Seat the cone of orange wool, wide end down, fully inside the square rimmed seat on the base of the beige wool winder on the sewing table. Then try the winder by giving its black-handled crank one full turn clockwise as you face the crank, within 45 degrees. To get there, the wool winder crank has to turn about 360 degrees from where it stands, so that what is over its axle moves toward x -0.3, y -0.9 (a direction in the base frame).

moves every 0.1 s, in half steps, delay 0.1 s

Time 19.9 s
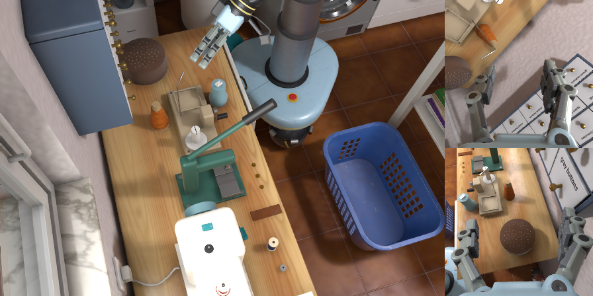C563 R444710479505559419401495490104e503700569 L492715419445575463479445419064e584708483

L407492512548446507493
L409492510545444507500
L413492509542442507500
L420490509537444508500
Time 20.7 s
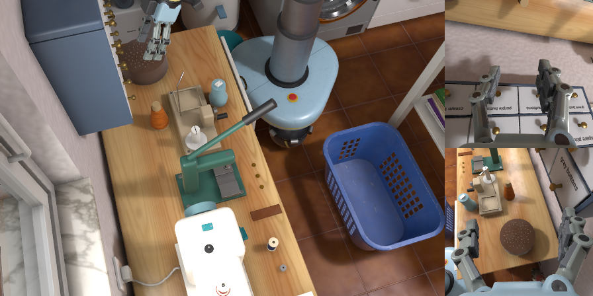C563 R444710479505559419401495490104e503700569 L459711424461588473548494412054e550683475

L482496504506484505500
L493498502503492502500
hold
hold
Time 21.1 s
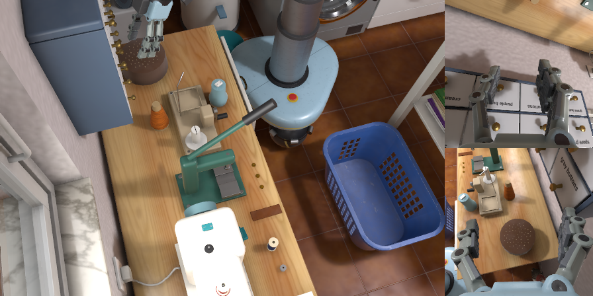C563 R444710479505559419401495490104e503700569 L455711425462588473557500418054e547679475

hold
R500502500 L501502498
R500510500e500510500 L500510500e501510498
R502522501e500524500 L500522500e500524500
R502534501e500538500 L502534501e500538500
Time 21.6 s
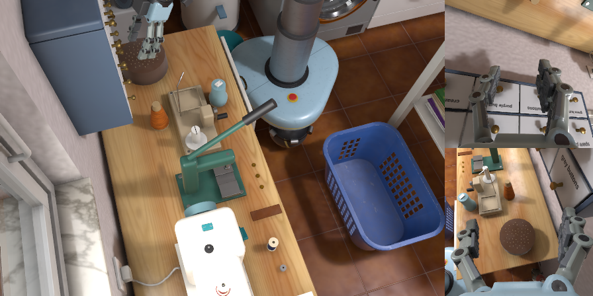C563 R444712479505559419401495490104e503701569 L455712425461588473557500418054e547679474

R500544500e500544500 L500544500e500546500
R500552500e500548500 L502554501e500550500
R500556500e502548501 L500556500e500550500
R502550501e502548501 L500550500e500548500
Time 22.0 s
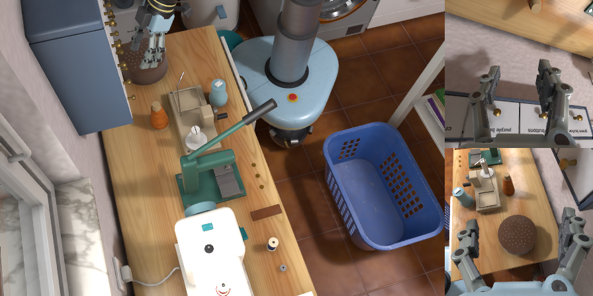C563 R444721479505559419401495490104e503709569 L455722425462588473557500418054e547688474

R502544501e500546500 L502544501e500548500
R502540501e498546499 L502540501e498546499
R500542500e498546499 L502542501e498546499
R500540500e498546499 L500540500500500500500e498546499
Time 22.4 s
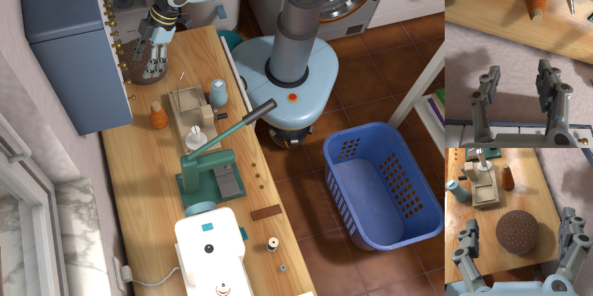C563 R444731479505559419401495490104e503719569 L455732425462588473557500418054e547698475

R500542500e498546499 L500542500e498548499
R502542501e498546499 L500542500e497548500
R502544501e498546499 L502544501e499548502
R500542500e498546499 L502542501e499548502
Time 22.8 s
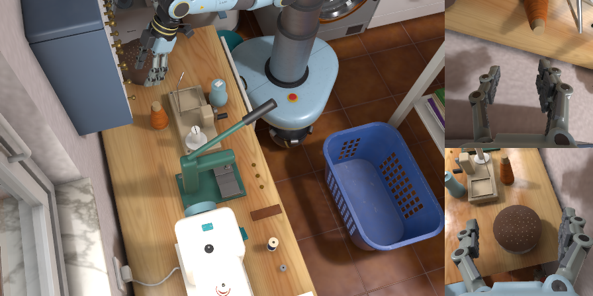C563 R444740479505559419401495490104e503728569 L455741425462588473557500418054e546707475

R500540500e498546499 L502540501e497548500
R500540500e498546499 L500540500e497548500
R502542501e498546499 L500542500e497548500
R502542501e498546499 L500542500e497548500
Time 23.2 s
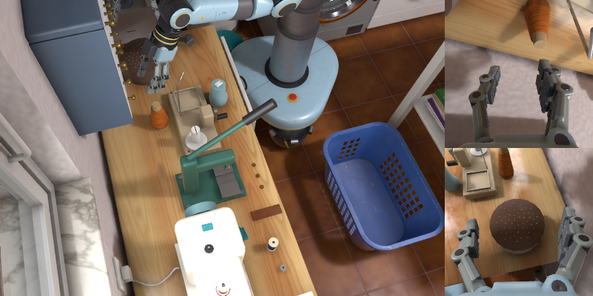C563 R444748479505559419401495490104e503737569 L455749425462588473557500418054e546717475

R500538500e498546499 L500538500e497548500
R500530500e495546496 L500530500e494546501
R500520500e495536496 L502520501e494538501
L502506501
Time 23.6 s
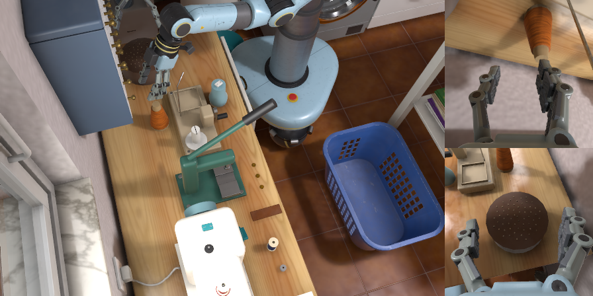C563 R444756479505559419401495490104e502747569 L455757425462588473557500418054e545727475

hold
hold
hold
hold
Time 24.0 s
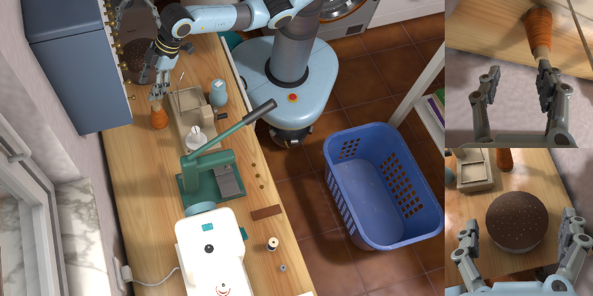C563 R443756479505559419401495490104e502749569 L455757425462588473557500418054e545729475

hold
L501500496500494500500
L500502493500488500500
L500502487500480500500
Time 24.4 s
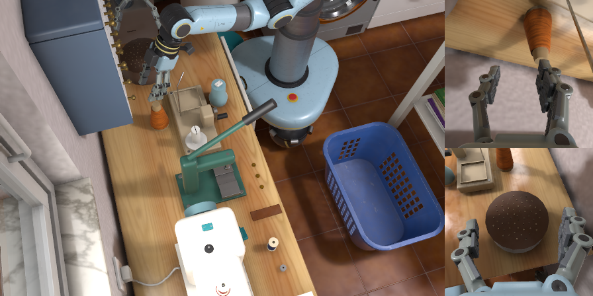C563 R443756479505559419401495490104e502749569 L455757425462588472559500419054e545729475

L501502483500472500500
L502502481503468500500
L502502481503466500500
L501502478501464498500
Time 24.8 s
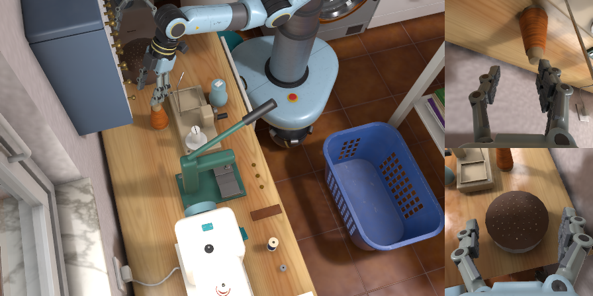C563 R443756479505559419401495490104e502749569 L455758421468589467573500432054e543727474

L503504480501464498500
L503512482500464500500
L508524486500466500500
L513542490500468500500
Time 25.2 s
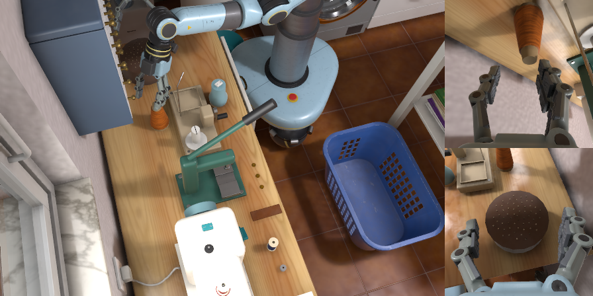C563 R443756479505559419401495490104e502749569 L456760417478589460588500452054e540722472

L516554492500470500500
L512556497500478500500
L508548499500486500500
L504540501
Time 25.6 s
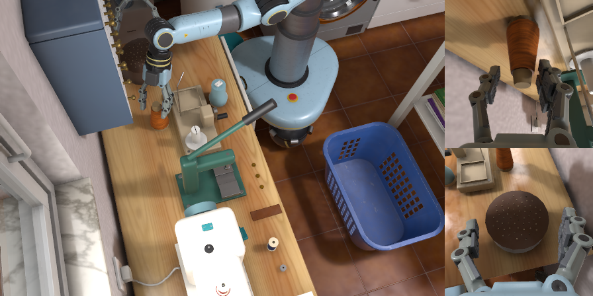C563 R443756479505559419401495490104e502749569 L458770416486589457595500469054e540721471

L503532500500496500500
L502518501
L500504500
hold
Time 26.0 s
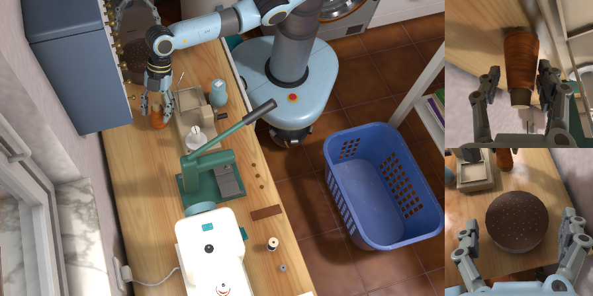C563 R443756479505559419401495490104e502749569 L459776416488589457596500472054e540721470

L500500500500502500477
hold
hold
hold
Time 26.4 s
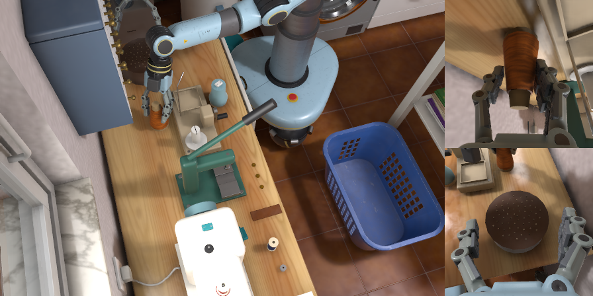C563 R443756479505559419401495490104e502749569 L459776416487589457596500471040e540721470

hold
hold
L502496501
L499490502499502502500
L498484503499506502500
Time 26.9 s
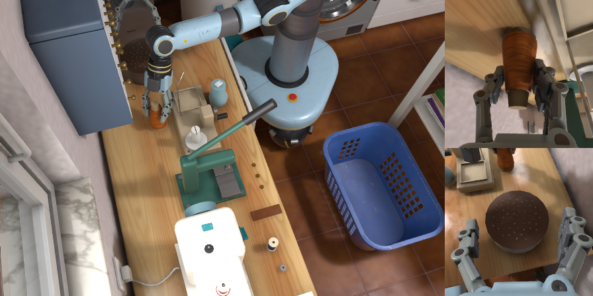C563 R443756479505559419401495490104e502749569 L459776416487589457596500471039e540721470

L496480505500508500500
L496478505500508500500
L498480503500508500500
L498484503500508500500
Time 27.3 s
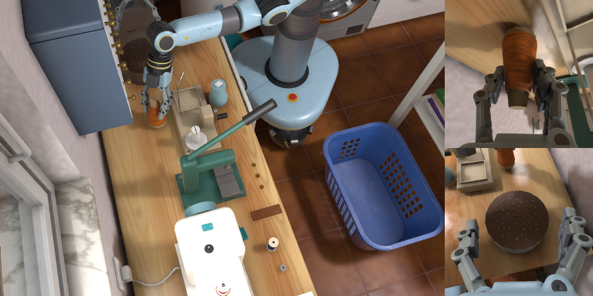C563 R443756479505559419401495490104e502749569 L458772417484589457594500466039e540722471

L499490502
hold
hold
L499496502500506500500
L496494505500514500500
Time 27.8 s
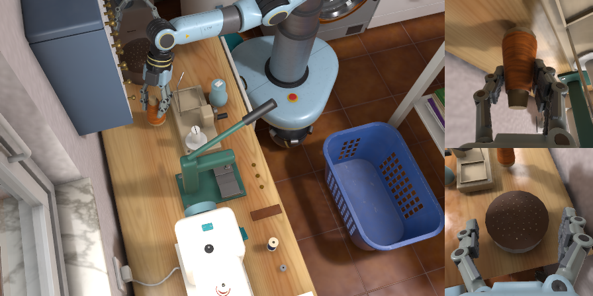C563 R443756479505559419401495490104e502749569 L458770417483589458593500463039e540722472

L494494511500526500500
L492492514500534500500
L492492517500538500500
L491492518500540500500
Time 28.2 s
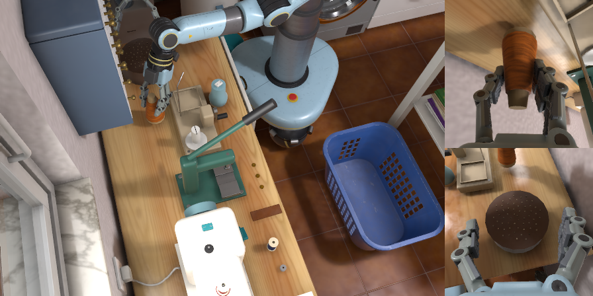C563 R443756479505559419401495490104e502749569 L456769419477589461586500449039e542725473

L493492520500540500500
L493490522500540500500
L495490524500540500500
L496492525500540500500
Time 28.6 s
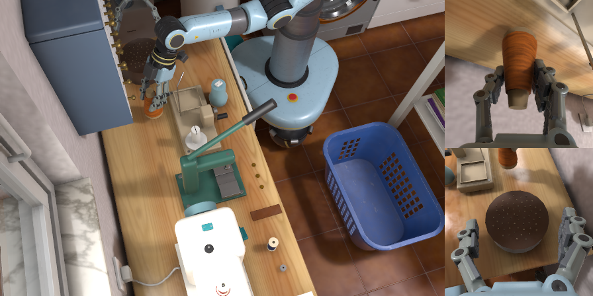C563 R443756479505559419401495490104e502749569 L455768422467589469569500427039e544728474

L498494526500540500500
L498492526500540500500
L501494528500540500500
L502494530500540500500
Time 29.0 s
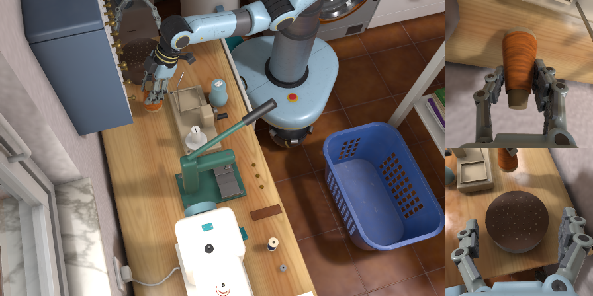C563 R443756479505559419401495490104e502749569 L454766428460589479545500411039e546731475

L506494532500540500500
L506494532500540500500
L510496533500540500500
L512496534500540500500
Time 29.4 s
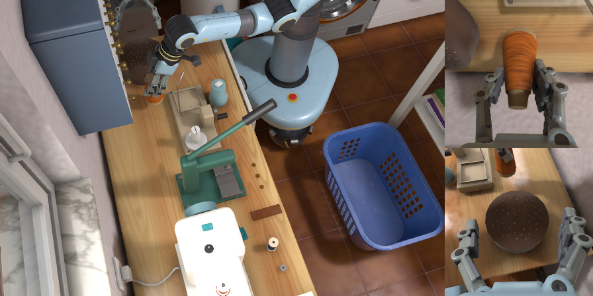C563 R443756479505559419401495490104e502749569 L455765434455589491519500402039e548733475

L514494534500540500500
L516494535500540500500
L522496534500540500500
L526498535501540498500
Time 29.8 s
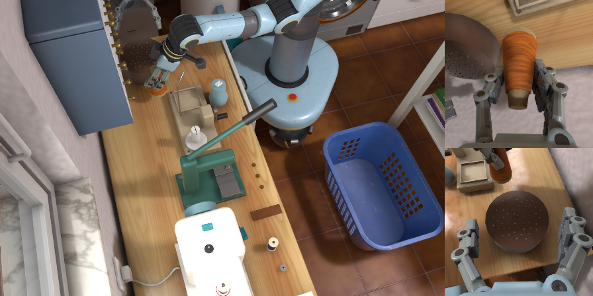C563 R443756479505559419401495490104e502749569 L457764441454589504490500400039e550735476

L537496534501540498500
L550496531500538500500
L572500518
L587504499501500498500
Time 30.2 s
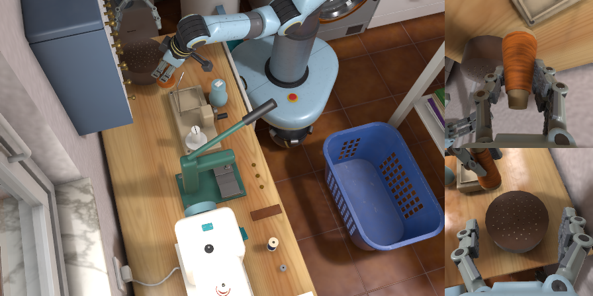C563 R443756479505559419401495490104e502749569 L464764447457589516464500407039e553738477

L581506477501480498500
L558506461501466498500
L531506453501464498500
L512504451500466500500
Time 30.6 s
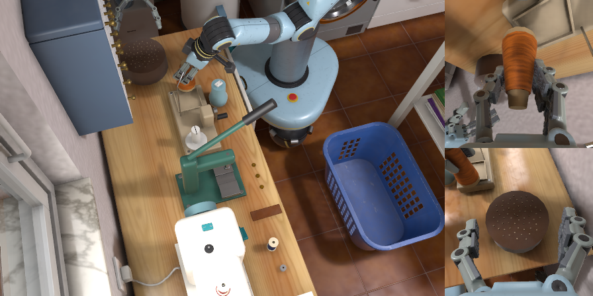C563 R444756479505559419401495490104e502749569 L479764444456589513472500404039e564746478

L500502454500474500500
L494500462500482500500
L494498475498490499500
hold
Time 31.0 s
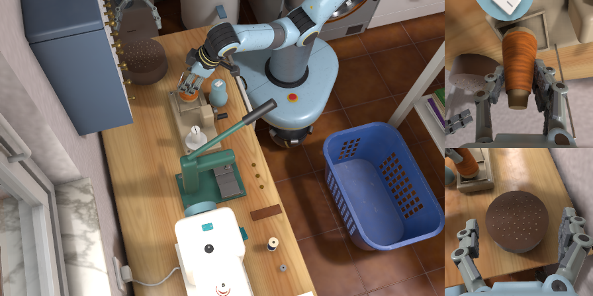C563 R443756479505559419401495490104e502749569 L480765435455589505490501400039e566746473

hold
hold
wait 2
L500502503
L500508503
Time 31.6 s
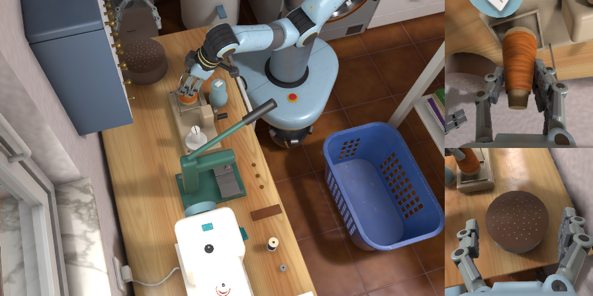C563 R444756479505559419401495490104e502749569 L480765434455589503492500400039e565746473

L500510503
L500510503
L500510503
L500510500
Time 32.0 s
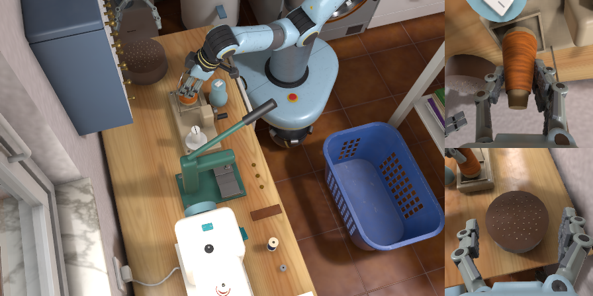C563 R444756479505559419401495490104e502749569 L480767434455589503492500400039e566746474

L500508500
L500506500
L502506501
hold
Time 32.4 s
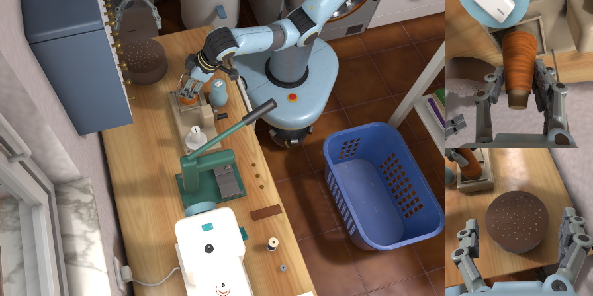C563 R443756479505559419401495490104e502749569 L480769434455589503492500400039e566747474

L500498500
hold
L500498500
hold
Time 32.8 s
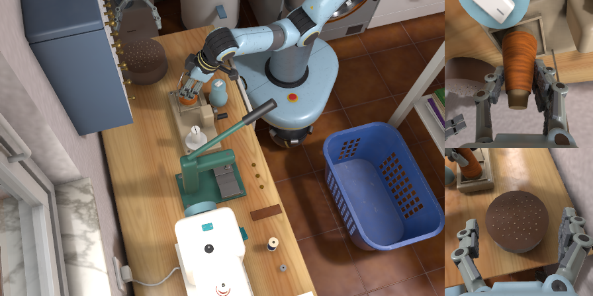C563 R443756479505559419401495490104e502749569 L480769434455589503492500400039e566747474

hold
hold
L502500501500500500516
hold
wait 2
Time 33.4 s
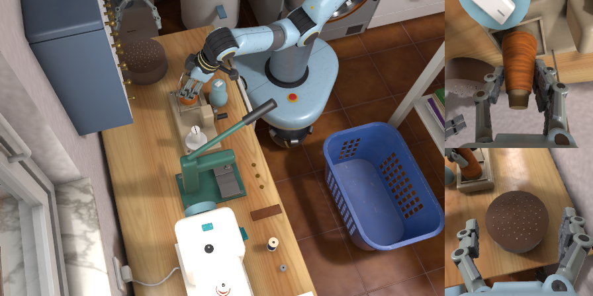C563 R443756479505559419401495490104e502749569 L480769434455589503492500400045e566747474

hold
L504492498
L510484500502500501500
L518468499502500504500
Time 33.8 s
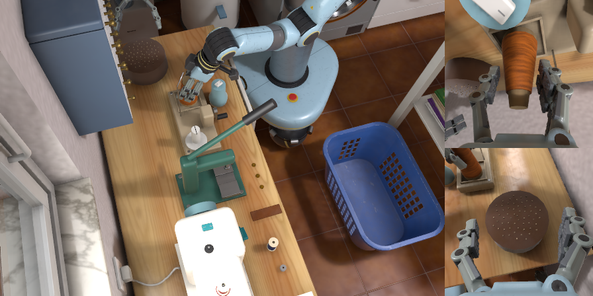C563 R443756479505559419401495490104e502749569 L480769434455589503492500400055e566747474

L527454501501500506500
L536442500501500508500
L541440499500500510500
L547450501503496512500
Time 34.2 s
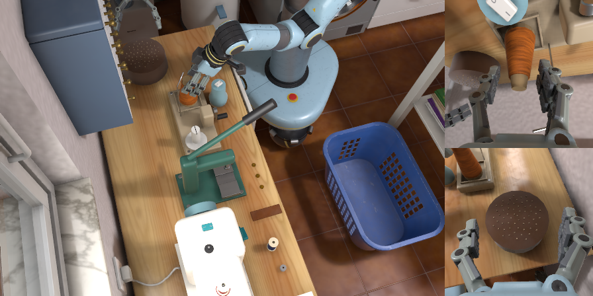C563 R443756479505559419401495490104e502749569 L485760434452587504492500400055e569748472

L549464505509490512500
L547480508520474510500
L541490509531456509503
L534500508546436505500
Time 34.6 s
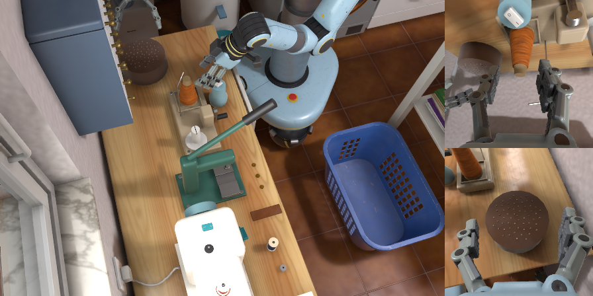C563 R444756479505559419401495490104e502749569 L494752435444583504501506400055e578751469

L528502506558420500503
L523504503566412496500
L520504503568408494500
L518504503568406494500
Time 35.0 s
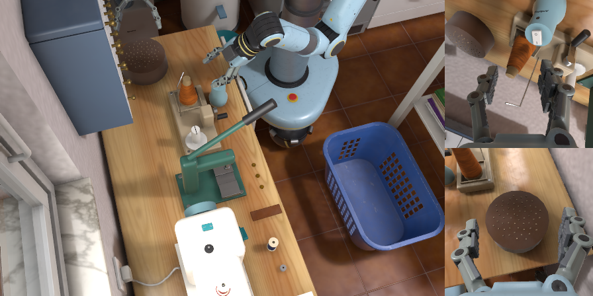C563 R443756479505559419401495490104e502749569 L500752436441581504549540423060e586754468

L516502505568406497500
L515504504568406497500
L514506501569406495503
L512504501568406494500
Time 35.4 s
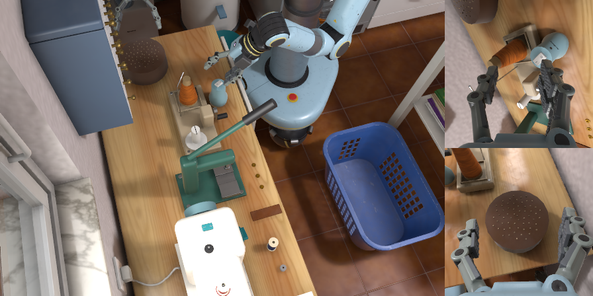C563 R444756479505559419401495490104e502749569 L504753436441581504581559493060e590755468

L512504501568404494500
L510502503568404497500
L509502502568406497500
L509504502562412498500
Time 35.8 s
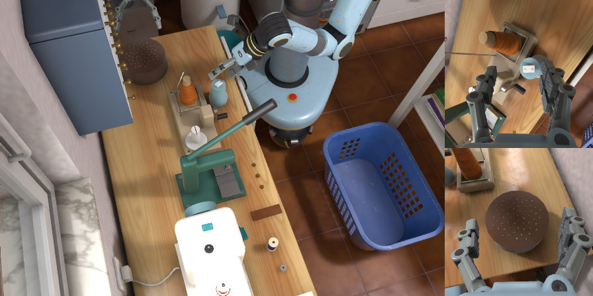C563 R443756479505559419401495490104e502749569 L506754437442581503561541568063e593755468

L507504500554422496500
L506502502541440496500
L504500501528460499500
L502500501516478499500
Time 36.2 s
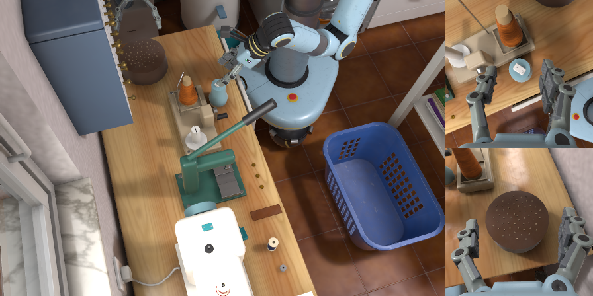C563 R444756479505559419401495490104e502749569 L507755437442582503514507599063e594756469

hold
hold
L500500500500500500500
hold
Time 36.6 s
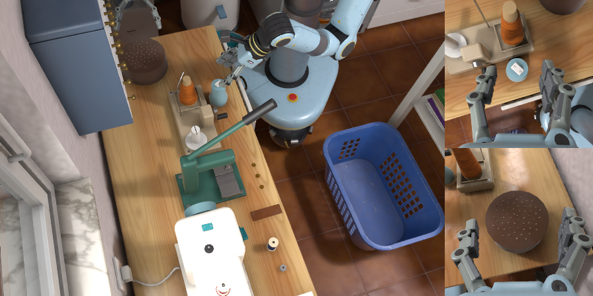C563 R444756479505559419401495490104e502749569 L507755437442582503504500600063e594756469

hold
L498516499
L496534499
L488560499
L486574499
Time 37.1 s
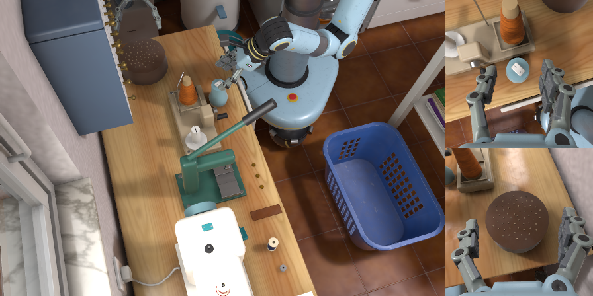C563 R444756479505559419401495490104e502749569 L507760437443582503504500600063e595756470

L486568499
L488552499
L490536500
L494526501
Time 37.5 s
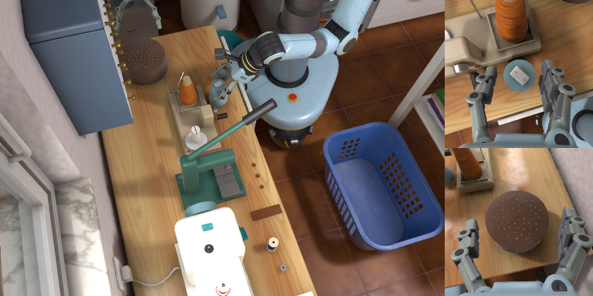C563 R444756479505559419401495490104e502749569 L504773436443582503504500600063e597758475

L497514500
hold
hold
L500498500500500500474
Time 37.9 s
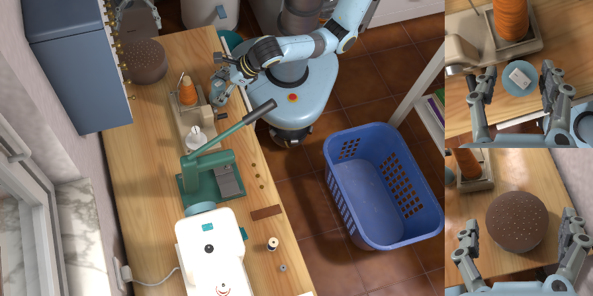C563 R444756479505559419401495490104e502749569 L503776436443582503504500600063e597758477

hold
hold
hold
hold
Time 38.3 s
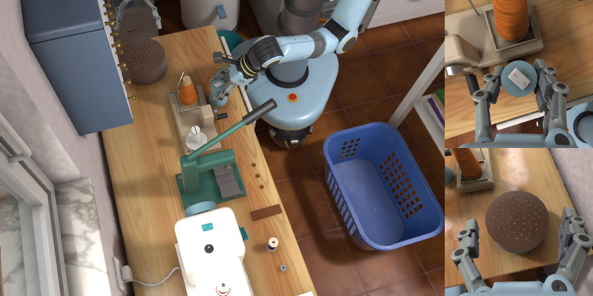C563 R444756479505559419401495490104e502749569 L503775436443582503504500600042e597758476

hold
L502498501
L499492504
L498486509
L495484519
L492488530
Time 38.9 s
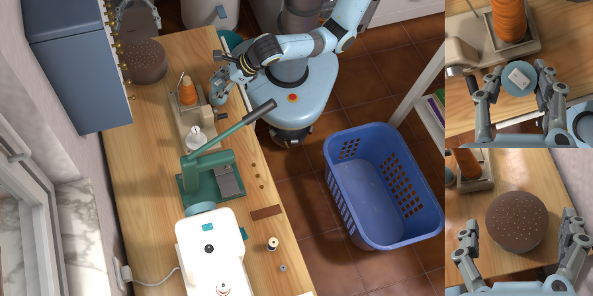C563 R443756479505559419401495490104e502749569 L503774438443582503504500600042e596758477

L489494537
L489500537
L492506530
L494508521
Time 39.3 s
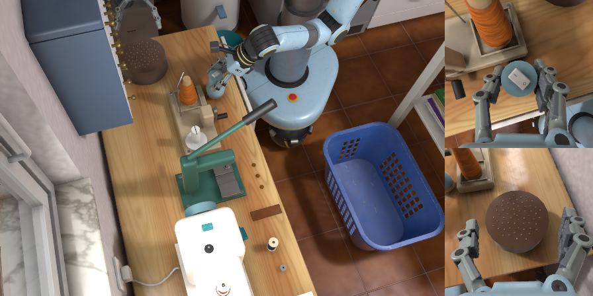C563 R443756479505559419401495490104e502749569 L501773445443582503504500600042e592758485

L499510512
L499508504500500500518
hold
L500500500
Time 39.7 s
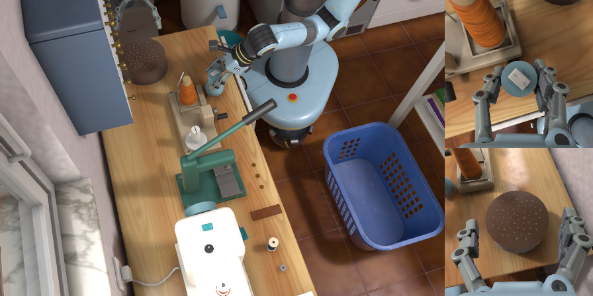C563 R444756479505559419401495490104e502749569 L500775447443582503504500600045e592758490

hold
hold
hold
L503486500
L506468499
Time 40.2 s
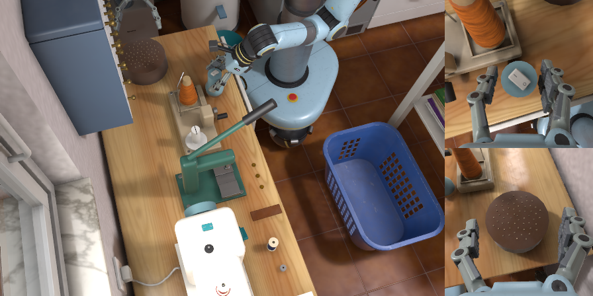C563 R444756479505559419401495490104e502749569 L500775447443582503504500600060e592758490

L510442500
L515428497500498500500
L524434478498492493500
L531454456497484485500
